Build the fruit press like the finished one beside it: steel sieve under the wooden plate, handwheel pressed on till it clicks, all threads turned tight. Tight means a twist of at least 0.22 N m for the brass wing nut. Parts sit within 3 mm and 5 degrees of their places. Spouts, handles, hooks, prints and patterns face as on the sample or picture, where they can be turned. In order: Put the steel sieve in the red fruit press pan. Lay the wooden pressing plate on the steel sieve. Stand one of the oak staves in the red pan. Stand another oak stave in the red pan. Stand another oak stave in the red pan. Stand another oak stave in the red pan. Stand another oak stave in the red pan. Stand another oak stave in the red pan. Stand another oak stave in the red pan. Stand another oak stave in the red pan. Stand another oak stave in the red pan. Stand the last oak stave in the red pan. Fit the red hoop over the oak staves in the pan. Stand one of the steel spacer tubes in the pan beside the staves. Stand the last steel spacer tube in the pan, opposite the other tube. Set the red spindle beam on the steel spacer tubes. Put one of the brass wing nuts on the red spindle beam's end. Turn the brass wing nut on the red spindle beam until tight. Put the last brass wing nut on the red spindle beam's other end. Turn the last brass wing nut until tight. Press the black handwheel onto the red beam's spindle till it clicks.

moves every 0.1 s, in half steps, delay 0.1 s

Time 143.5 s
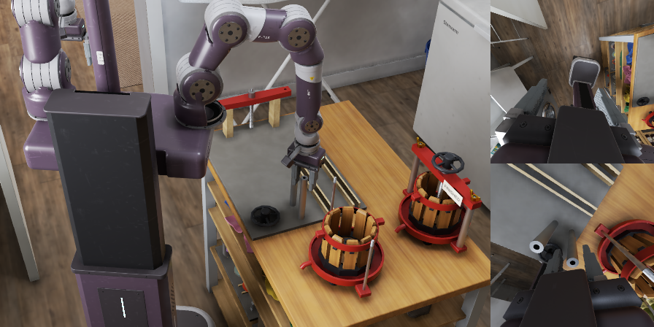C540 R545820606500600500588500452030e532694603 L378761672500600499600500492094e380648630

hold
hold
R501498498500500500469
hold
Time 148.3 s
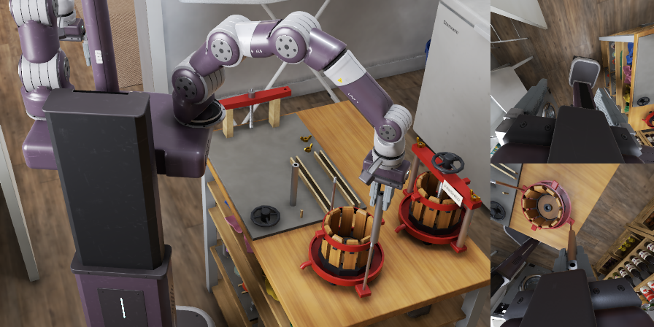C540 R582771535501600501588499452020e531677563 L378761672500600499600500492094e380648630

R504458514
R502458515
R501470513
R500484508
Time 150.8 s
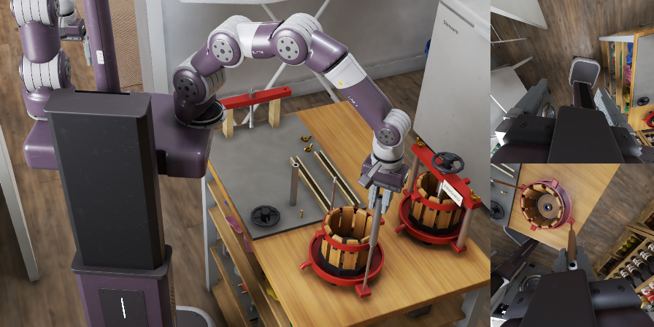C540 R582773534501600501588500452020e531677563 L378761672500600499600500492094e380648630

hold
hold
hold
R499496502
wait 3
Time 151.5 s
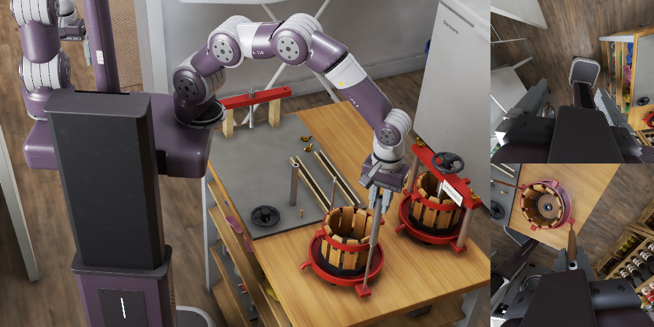C540 R582773534500600501588500452020e531678562 L378761672500600499600500492094e380648630

R498510499500514500500
R498522501500536500500
R498520501501566498500
R499510502501592498500
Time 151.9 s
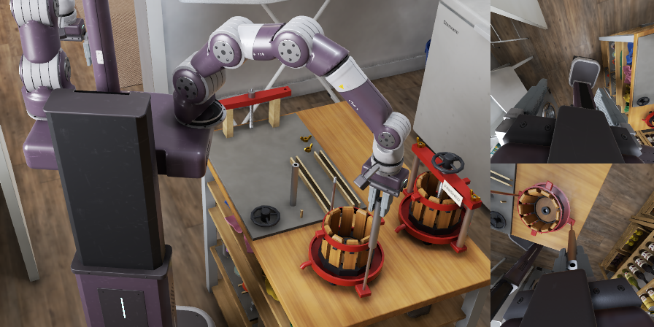C540 R582775534500600501577500437020e531679562 L378761672500600499600500492094e380648630

R499512502501606498500
R502516501501602498500
R500528500500566500500
R500544500
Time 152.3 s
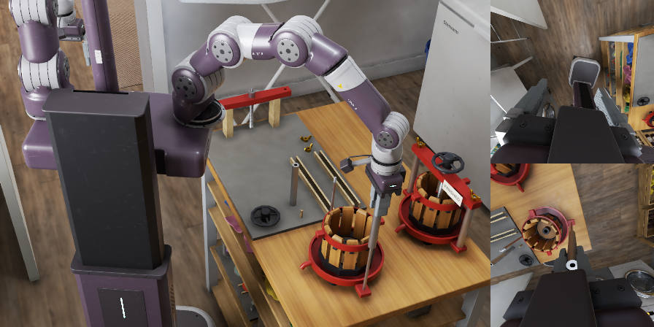C540 R582776535502600500518500402019e532679562 L378761672500600499600500492094e380648630

R498572499
R498602499
R507504498500500500500
hold
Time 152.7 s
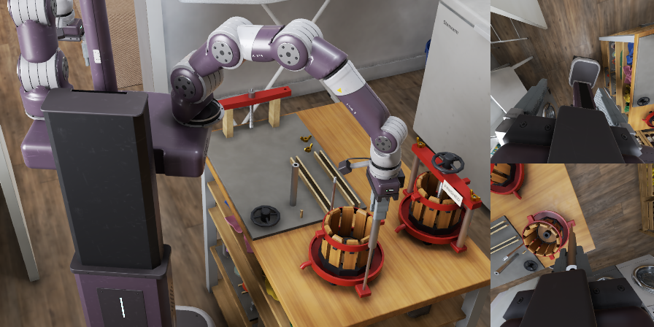C540 R582778535502600500513500401018e533681562 L377761672500600499600499492094e380648630

hold
hold
hold
hold
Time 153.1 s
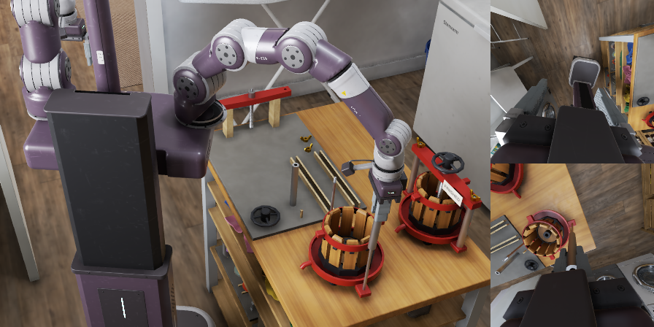C540 R583780535500600501513501401018e533682561 L379761672500600499600500492094e380648630

R499492498
R497494497495496494500
R497498497495484496500
R499504498496466499500
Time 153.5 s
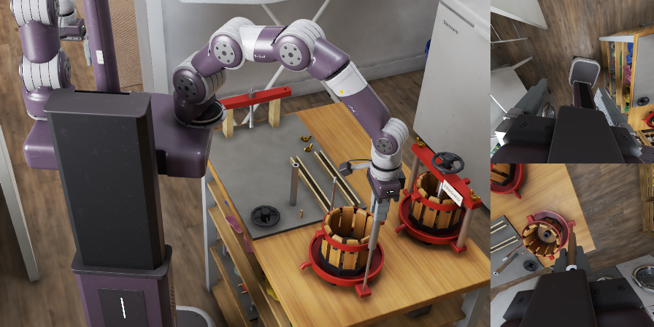C540 R582779535502600500515500401018e532681562 L378761672500600499600500492094e380648630

R499504496496434499500
R499502496494406498500
R499500496492392498500
R499502496492398498500
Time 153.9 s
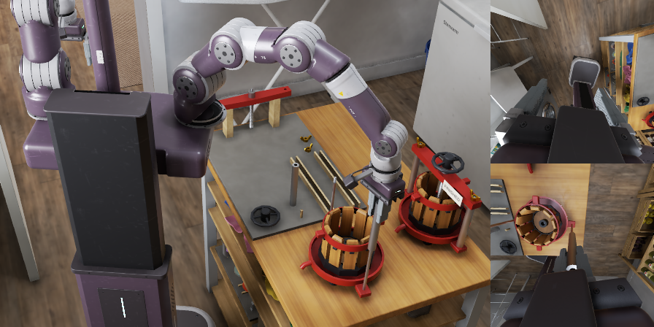C540 R582781535502600501563500422018e532681561 L378761672500600499600500492094e380648630

R502512494494434498500
R502528494 L498500499
R502552494
R504572493
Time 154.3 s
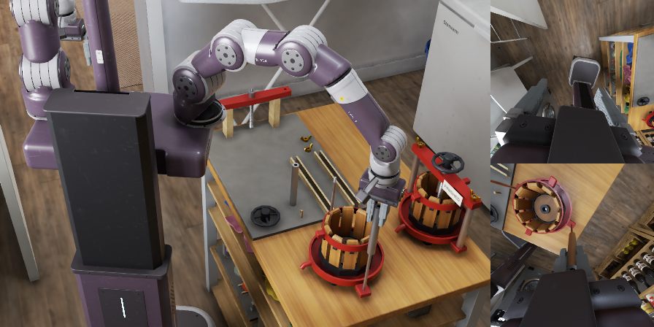C540 R582785535501600502588500452018e534684560 L378761672500600499600500492094e380648630

R504582493
R506582495
R506582495495498494500
R506582495
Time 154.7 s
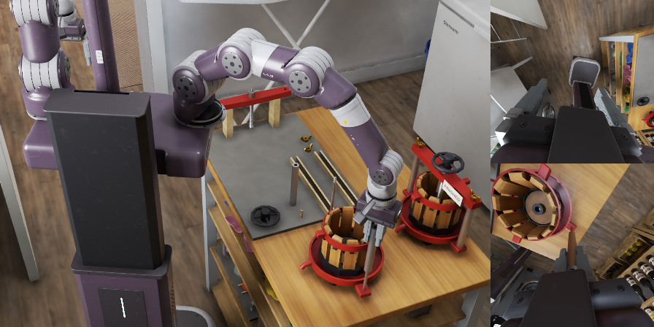C540 R582803534500600501588500452018e538695558 L378761672500600499600500492094e380648630

R508574494
R508560494
R508542494
R508526494497500495524
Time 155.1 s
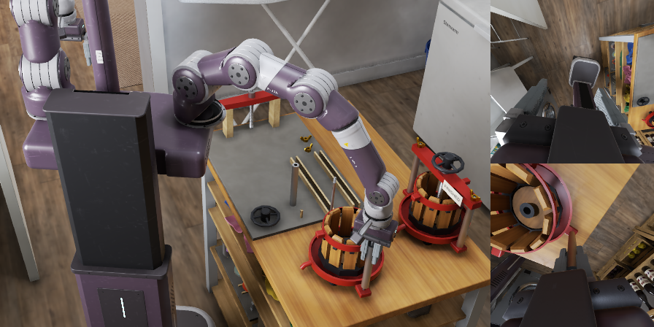C540 R582818534500600501588500452018e541708557 L378761672500600499600500492094e380648630

R508512494
hold
hold
R496494501
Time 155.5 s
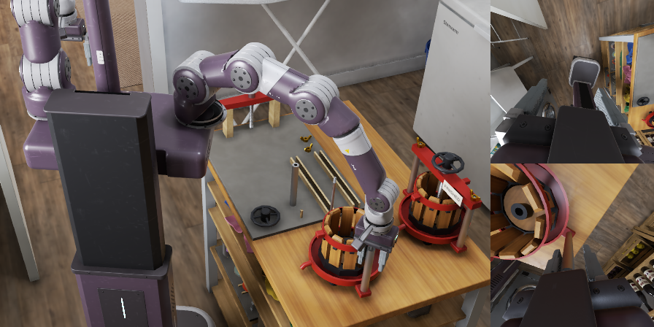C540 R583821533502600500588498452042e542711556 L379761671500600499600500492094e380648630

R495480503
R495464503
R497436503
R498414501
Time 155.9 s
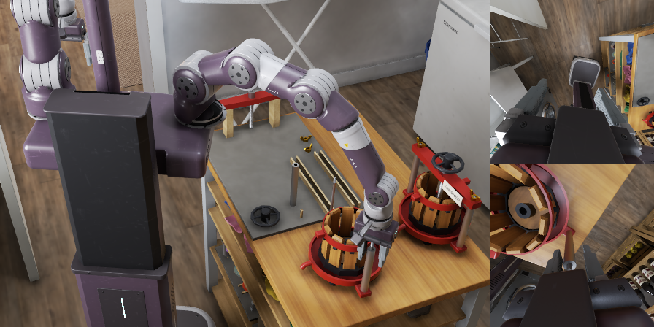C540 R583815534502600500588498452042e541708557 L378761672500600499600500492094e380648630

R497406503500502500500
R491416508
R481442530500508500500
R469470556502514501500
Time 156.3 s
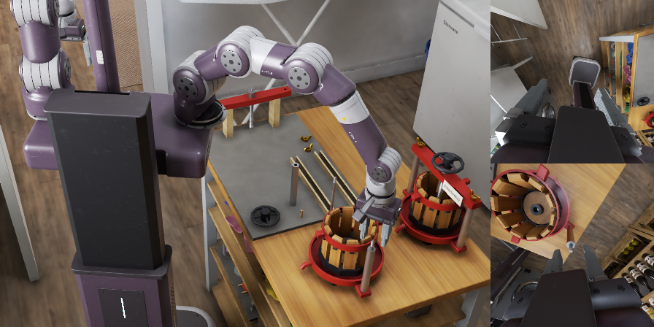C540 R582798535503600499587497451042e537693559 L378761672500600499600500492094e380648630

R459492578502520501500
R453504591502524501500
R451512596502530501500
R451516596502534501500
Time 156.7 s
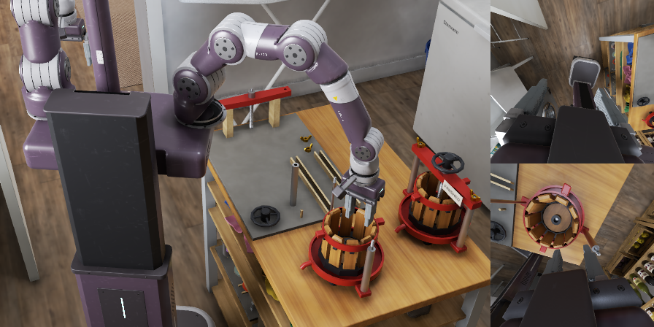C540 R573797551503600499578497438042e534684567 L378761672500600499600500492094e380648630

R453518593502536501500
R454516587502536501500
R458514582504536501500
R459514578504536501500
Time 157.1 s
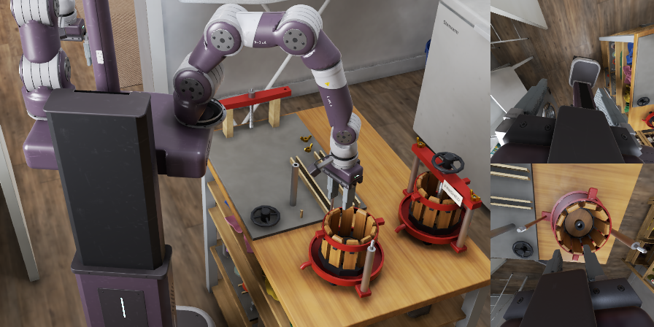C540 R564800570503600498560497420042e533680577 L378761672500600499600500492094e380648630

R459514578502536501500
R460514580502536501500
R459514586502536501500
R455516591502536499500
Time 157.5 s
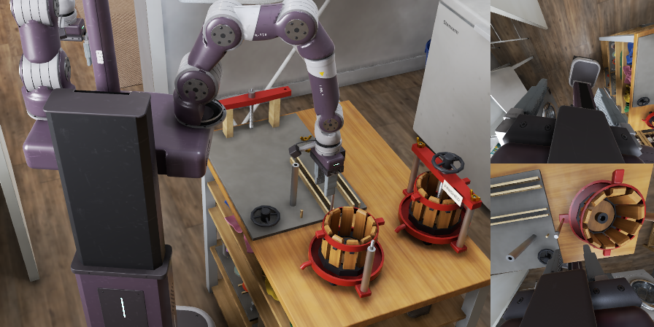C540 R556803587502600499536498407042e532680588 L378761672500600499600500492094e380648630

R454516595502534499500
R454516595502532501500
R452518594502528501500
R456516589502522499500
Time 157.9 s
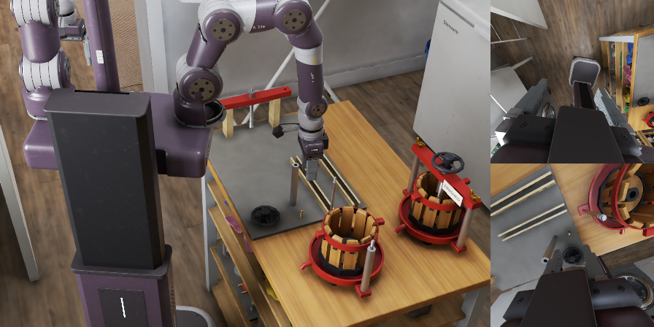C540 R547807606502600498513498401042e529682602 L378761672500600499600500492094e380648630

R464512569504516499500
R475508545504510501500
R488506521
R496502507
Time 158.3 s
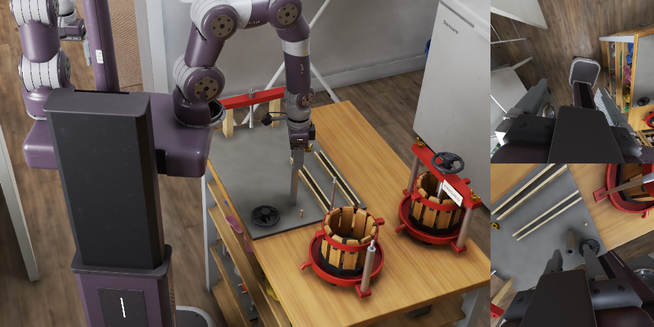C540 R540809619502600498502498400042e524684613 L378761672500600499600500492094e380648630

hold
hold
hold
hold
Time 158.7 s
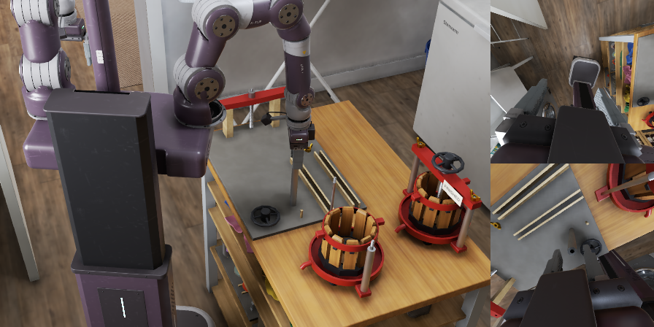C540 R540810619502600499502499400042e524684613 L378761672500600499600500492094e380648630

R499498498
R499500496
hold
hold
R498498499
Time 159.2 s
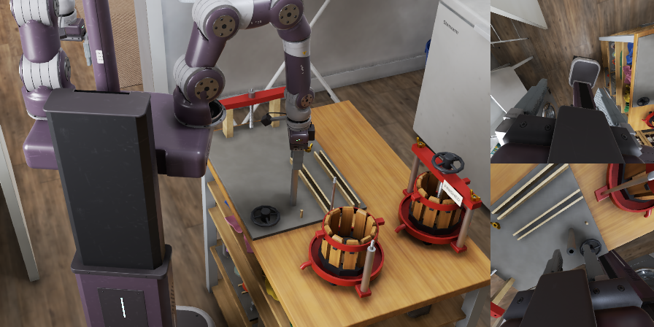C540 R540810619502600499502499400042e524684613 L378761672500600499600500492094e380648630

hold
R498504499
R498514499
R496528501
R498542501
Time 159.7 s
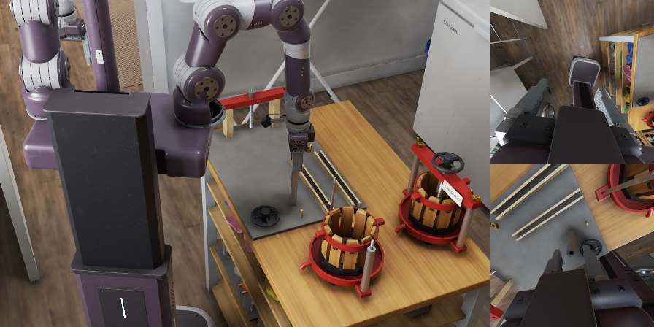C540 R540812619502600499503499400042e525686614 L378761672500600499600500492094e380648630

R498544499
R500534500
R500520500500500500489
R499508498
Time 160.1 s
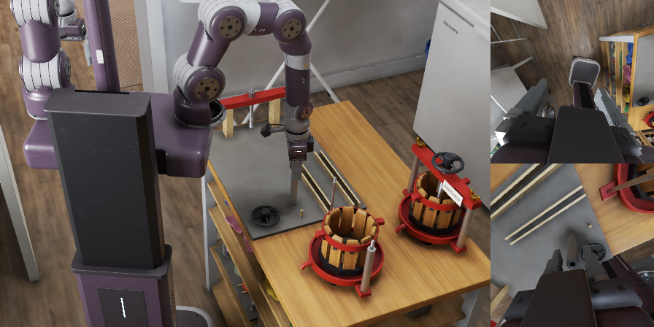C540 R540821619502600499502499400042e526694614 L378761672500600499600500492094e380648630

hold
hold
R498498499
R498498499500500500469
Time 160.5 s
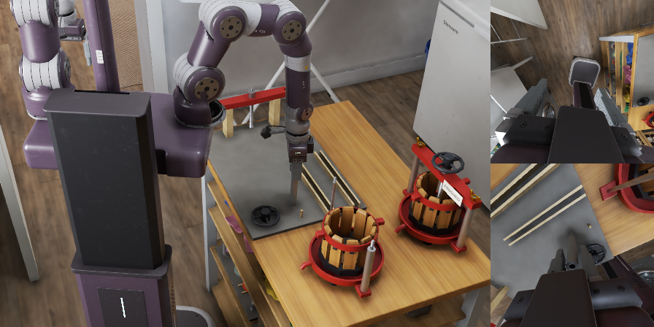C540 R540821619501600499502499400031e527695615 L378761672500600499600500492094e380648630

hold
hold
hold
R499492498500500500500
R499482498
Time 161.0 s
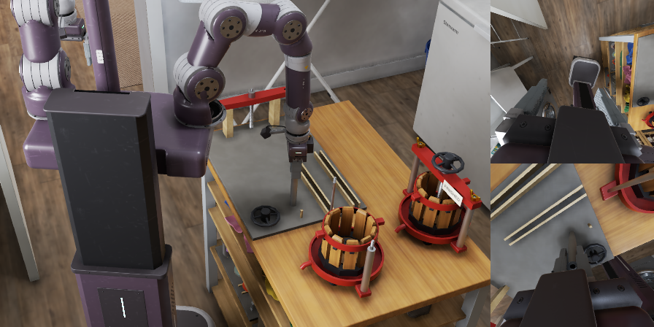C540 R540821619502600499502499400018e527695615 L378761672500600499600500492094e380648630

R498462499
R498442499500502500500
R511426499500506500500
R530418498500510500500
